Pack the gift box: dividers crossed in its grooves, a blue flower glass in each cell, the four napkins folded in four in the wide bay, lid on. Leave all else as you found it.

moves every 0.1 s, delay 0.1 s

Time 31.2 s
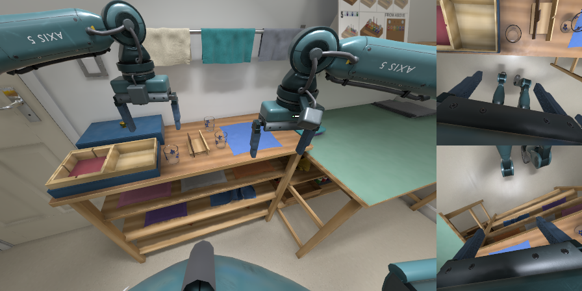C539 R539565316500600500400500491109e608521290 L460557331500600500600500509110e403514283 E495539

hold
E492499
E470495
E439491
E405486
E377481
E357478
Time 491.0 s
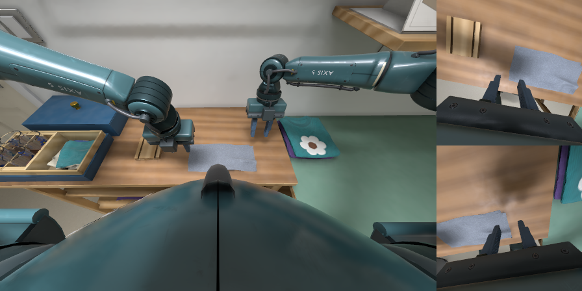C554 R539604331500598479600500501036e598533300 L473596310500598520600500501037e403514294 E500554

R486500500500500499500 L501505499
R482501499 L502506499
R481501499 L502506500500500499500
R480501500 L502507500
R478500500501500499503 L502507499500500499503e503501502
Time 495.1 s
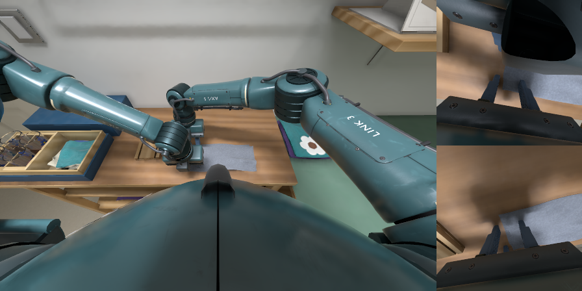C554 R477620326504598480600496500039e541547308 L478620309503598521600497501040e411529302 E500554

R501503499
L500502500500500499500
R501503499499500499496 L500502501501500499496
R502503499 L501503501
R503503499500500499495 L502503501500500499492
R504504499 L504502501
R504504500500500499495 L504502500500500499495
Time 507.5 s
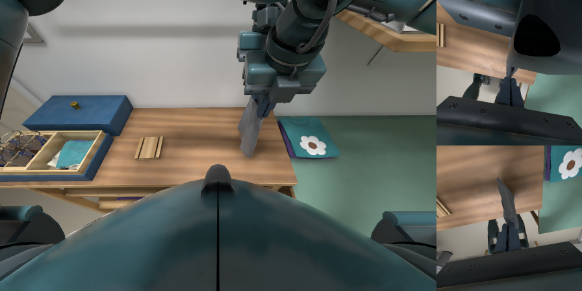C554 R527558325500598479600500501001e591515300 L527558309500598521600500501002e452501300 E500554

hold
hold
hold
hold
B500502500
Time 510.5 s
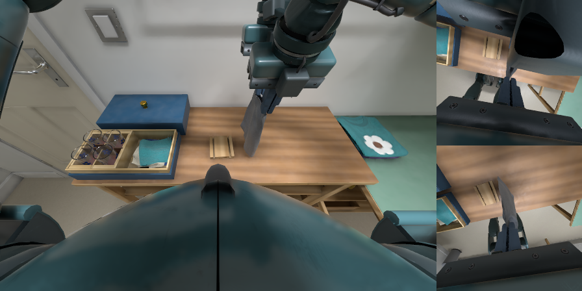C554 R528556325500598479600500501001e592514299 L528557309500598521600500501002e453500300 E500554

B499538500
B500538500
B500537500
B500536501
B499534501
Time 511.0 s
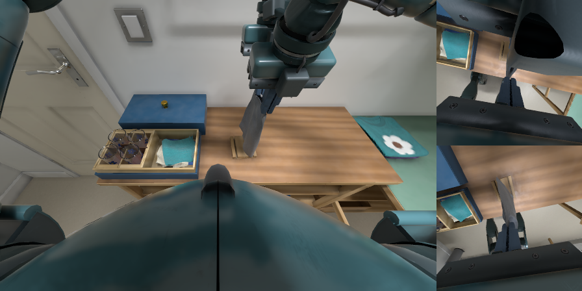C554 R528556325500598479600500501001e592514299 L528557309500598521600500501002e453500300 E500554

B499533500
B499531500
B500529500
B500527500
B500525500
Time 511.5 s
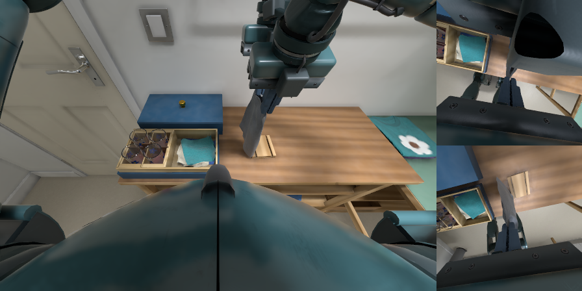C554 R528556325500598479600500501001e592514299 L529557309500598521600500501002e453500300 E500554

B499523501
B499520501
B500518500
B500515500
B500513500
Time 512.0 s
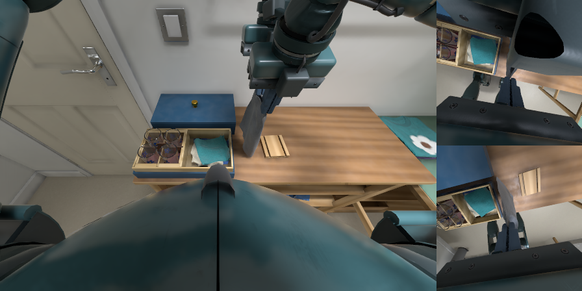C554 R528556325500598479600500501001e592514299 L528557309500598521600500501002e453500300 E500554

B500510500
B500507500
B500504500
hold
hold
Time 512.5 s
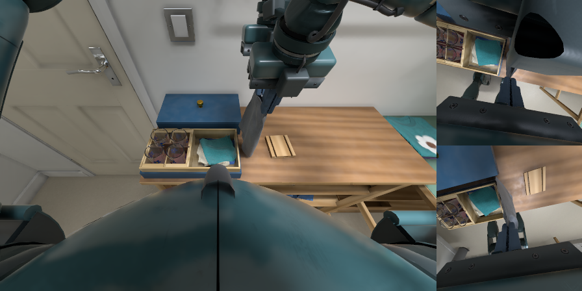C554 R528556325500598479600500501001e592514299 L528557309500598521600500501002e453500300 E500554

hold
hold
hold
hold
hold
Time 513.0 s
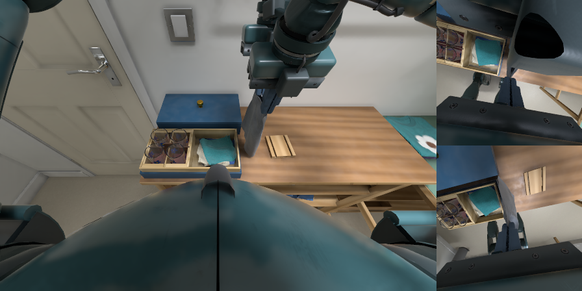C554 R528556325500598479600500501001e592514299 L528557309500598521600500501002e453500300 E500554

hold
hold
hold
hold
hold
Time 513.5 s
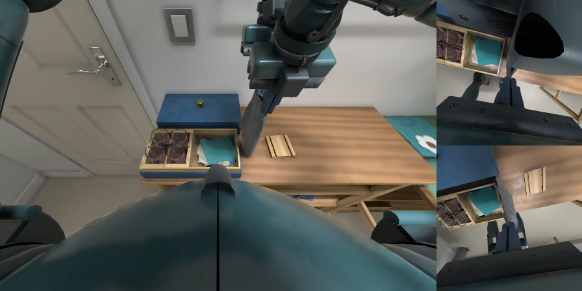C554 R528556325500598479600500501001e592514299 L528557309500598521600500501002e453500300 E500554

hold
hold
hold
R500504500 L497501499
R499508499 L493502499500501500500
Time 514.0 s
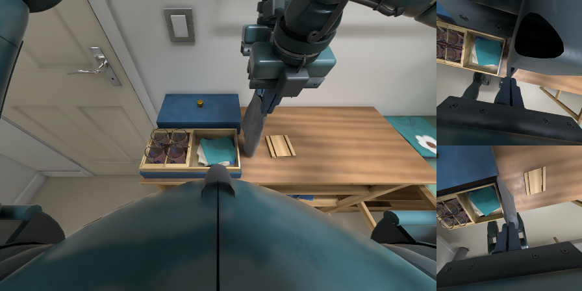C554 R528556325500598479600500501001e592514299 L528557309500598521600500501002e453500300 E500554

R499510499 L491504499
R499511500 L491504499
R498511500 L490505500
R496511500501501500500 L489505500
R493510500 L488506499
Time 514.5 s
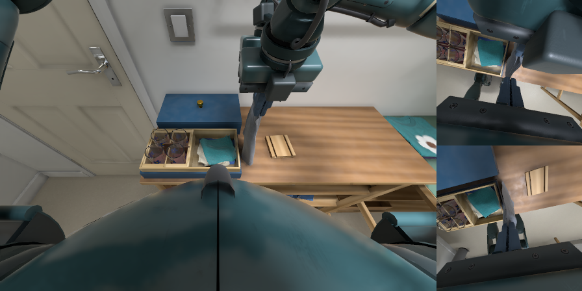C554 R527561325500598479600500501001e592517300 L524558309500598521600500500002e449501301 E500554

R491509500 L488506499
R489508500 L487506499
R488508501 L487506500
R486508501 L486506500
R486508501 L486506499
